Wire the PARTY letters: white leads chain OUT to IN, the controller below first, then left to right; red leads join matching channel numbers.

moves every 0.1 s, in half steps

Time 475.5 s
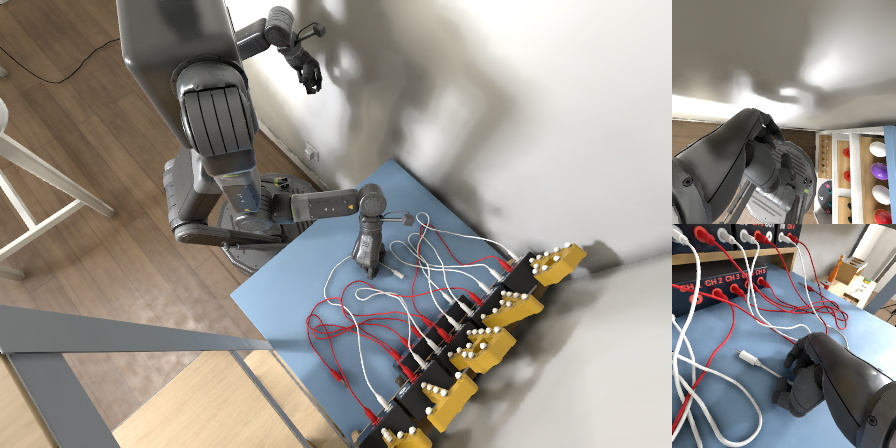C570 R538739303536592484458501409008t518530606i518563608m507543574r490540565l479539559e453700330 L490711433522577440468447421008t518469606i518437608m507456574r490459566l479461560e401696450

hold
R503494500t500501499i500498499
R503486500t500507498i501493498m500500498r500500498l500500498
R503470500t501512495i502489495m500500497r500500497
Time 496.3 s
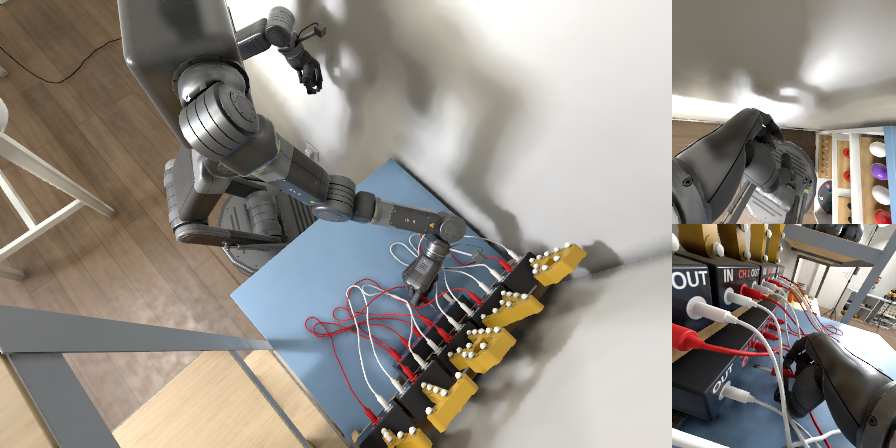C570 R566735279510588453426475438002t517534607i520556608m506545563r490543556l478542551e504684331 L490711433522577440468447421008t518469606i518437608m507456574r490459566l479461560e401696450

R503498500t501506497i499493497
R501498501
Rt501507496
hold
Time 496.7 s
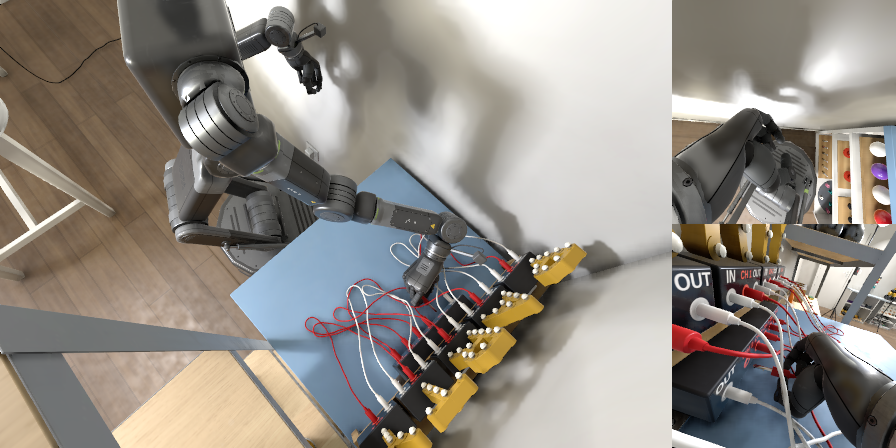C570 R566735278510588453426475438002t517533607i518556609m506545563r490543556l478542551e505683331 L490711433522577440468447421008t518469606i518437608m507456574r490459566l479461560e401696450

R503496500500504500500
R506494497501510501500
R510492493503512503500
R510494493501510501500
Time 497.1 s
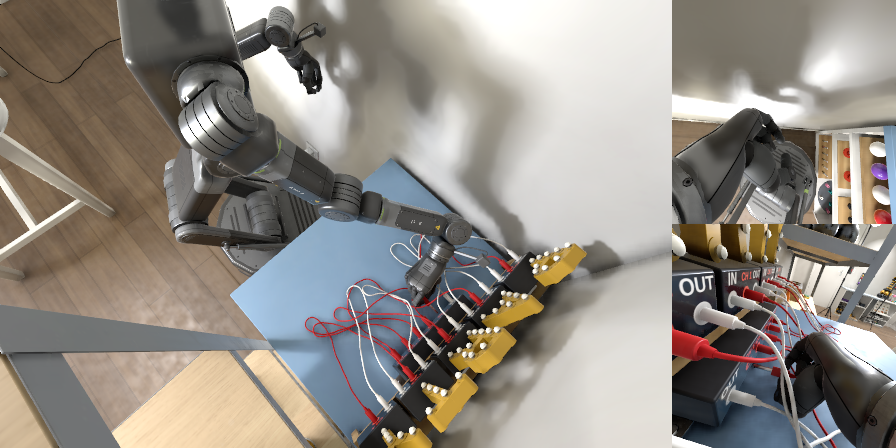C570 R567734278507588453423475441002t517533607i518557609m506545563r490543556l478542551e509680330 L490711433522577440468447421008t518469606i518437608m507456574r490459566l479461560e401696450

R510496493501506501500
R507498493
R506496494
hold
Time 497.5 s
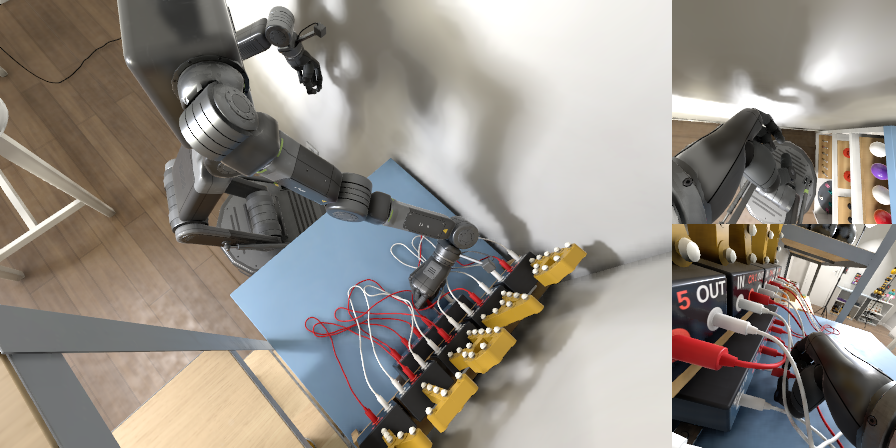C570 R568734276505588453422474443002t517534607i518557609m506545563r490543556l478542551e513676329 L490711433522577440468447421008t518469606i518437608m507456574r490459566l479461560e401696450

hold
hold
R503498497t502511495i502489494m500500501r500500501
R506500492t503516491i504485490
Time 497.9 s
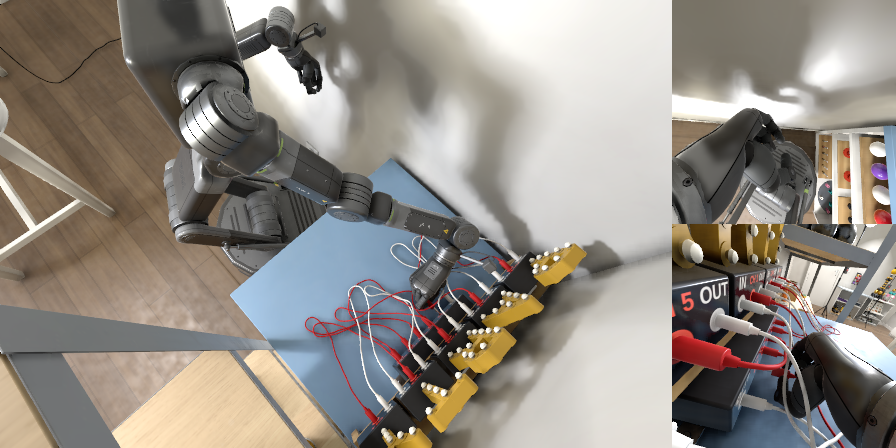C570 R569734276505588453422474443002t517534607i518556609m506545563r490543556l478542551e513676328 L490711433522577440468447421008t518469606i518437608m507456574r490459566l479461560e401696450

R509498489i504484490
R509498489m500500499
R512498489t503520489i504482488r500500499
R513498488t504522486i505480485
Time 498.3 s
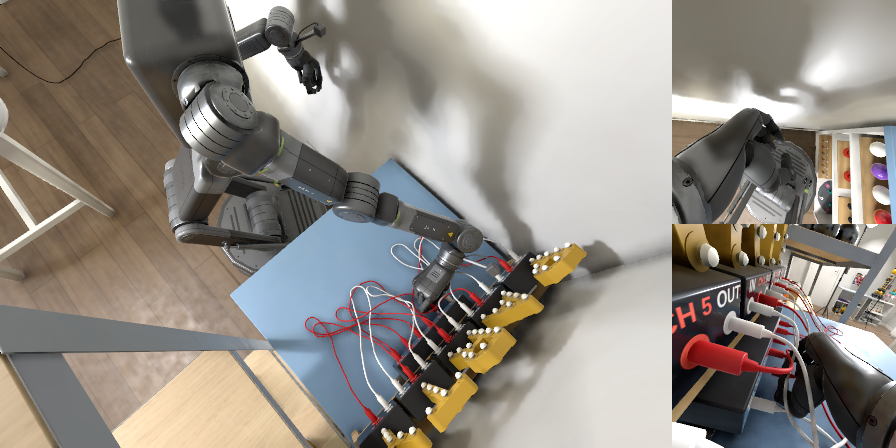C570 R571734274505588453422474443001t516534607i519556608m506545563r490543556l478542551e516672326 L490711433522577440468447421008t518469606i518437608m507456574r490459566l479461560e401696450

R515498486t505525483i506477482
R515496486t505527481i506475480
R515496486t506529478i507473477
R510496488t507530477i507472476e544430477
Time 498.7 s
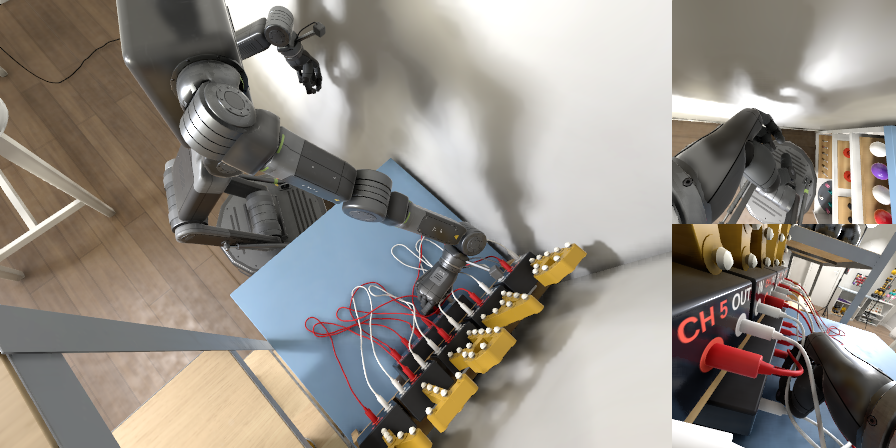C570 R572734272505588453422474443000t514536606i518557608m506545563r490543556l478542551e522665324 L490711433522577440468447421008t518469606i518437608m507456574r490459566l479461560e401696450

Re534440481
Ri508471475
hold
hold
hold
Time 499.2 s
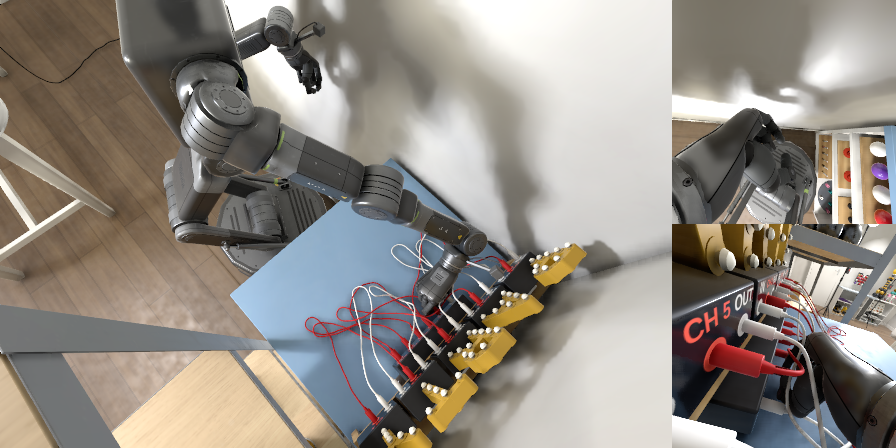C570 R573734272505588454422475443000t514537606i518558608m506545563r490543556l478542551e526657322 L490711433522577440468447421008t518469606i518437608m507456574r490459566l479461560e401696450

R507496490500502497500e476544506
R506496492503502494500e453578514
R505496490506500492500e456570512
R505496487506502494500e480524502
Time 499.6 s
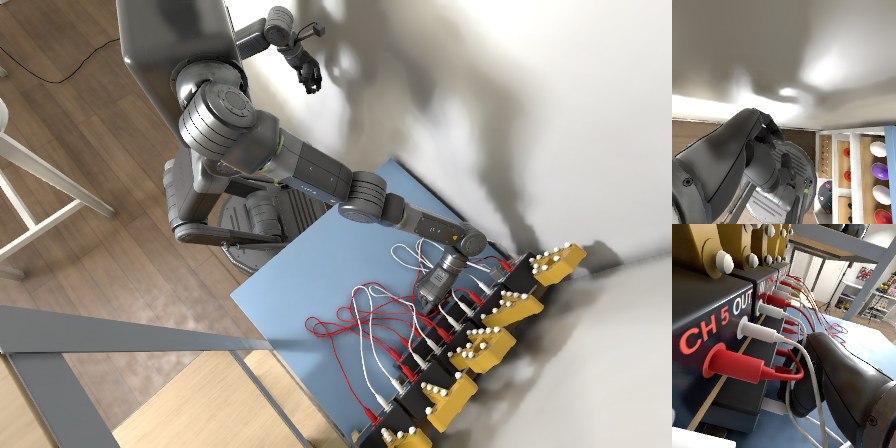C570 R573734272509589456421479442000t514538606i518559608m506545563r490543556l478542551e519669325 L490711433522577440468447421008t518469606i518437608m507456574r490459566l479461560e401696450

R506496486503502497500e500498494
R509496486e510484490
Re510484490
R506496489500500500500
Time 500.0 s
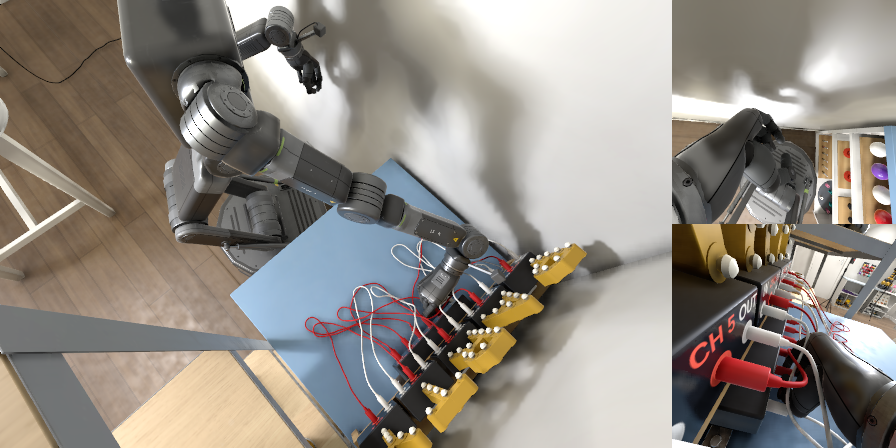C570 R574734271509590458421481442000t514538606i518559608m506545563r490543556l478542551e519669324 L490711433522577440468447421008t518469606i518437608m507456574r490459566l479461560e402696450

R503496489
hold
hold
hold
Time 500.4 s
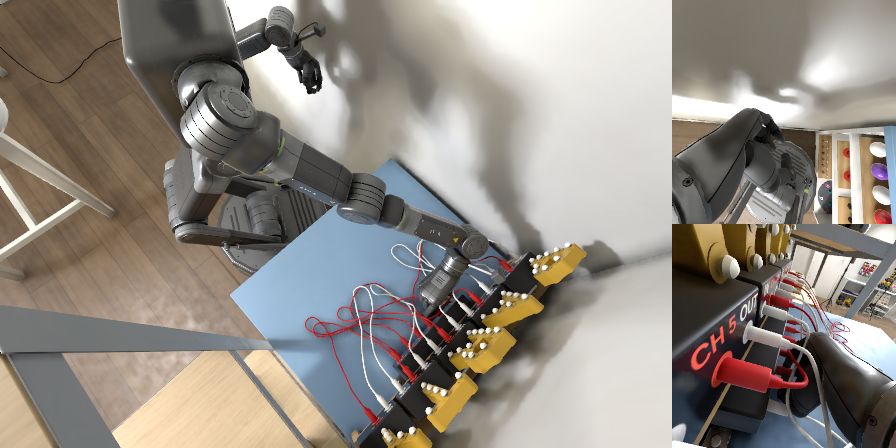C570 R574734271510590458421481442000t514538606i518559608m506545563r490543556l478542551e519669324 L490711433522577440468447421008t518469606i518437608m507456574r490459566l479461560e402696450

R497496497
R493498501
R491498503
hold
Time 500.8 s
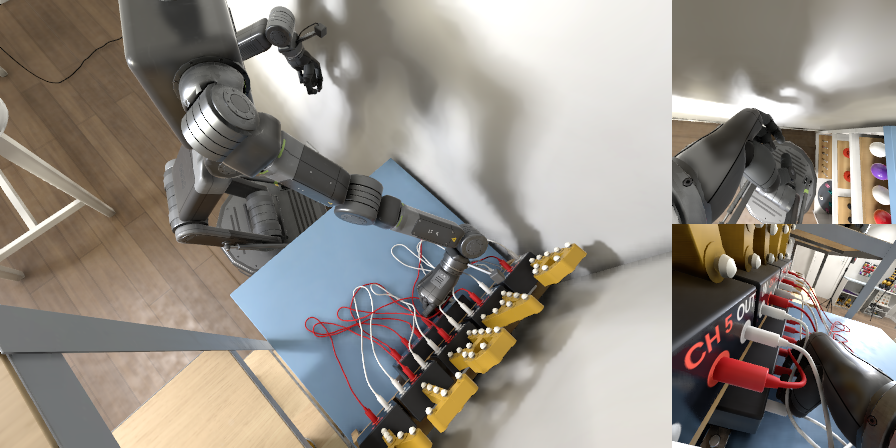C570 R574734272510590458421481442000t515537606i518558608m506545563r490543556l478542551e517672325 L491711433522577440468447421008t518469606i518437608m507456574r490459566l479461560e402696450

hold
hold
R499496501500500500500
hold
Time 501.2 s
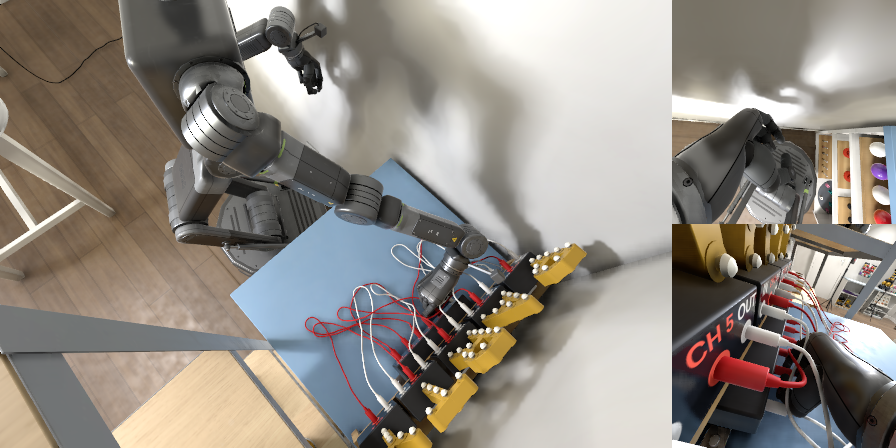C570 R574734272510590458421481442000t515537606i518558608m506545563r490543556l478542551e517671325 L491711433522577440468447421008t518469606i518437608m507456574r490459566l479461560e402696450

hold
hold
R499496501500500500500
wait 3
Rt507528478i507471477
Rt505520488i505478485m500500503r500499502l500499501
Rt503505497i501494496m500498507r500499504l501498506
Rt502492501i499506500m500499507r500498508l501498505
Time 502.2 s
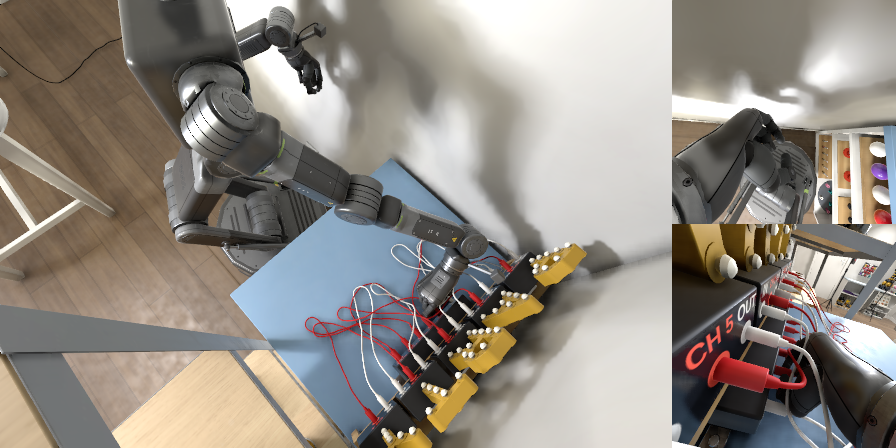C570 R574734272510590458421481442000t515536606i518558608m506544566r490542558l478540553e517671325 L490711433522577440468447421008t518469606i518437608m507456574r490459566l479461560e401696450

Rt502491501i499508499m500500505l500499503
Rt502490502i499509500m500500503r500500504l500500502
Rt502492500m500500502r500500502l500500502
Rt502492500m500500504r500500502
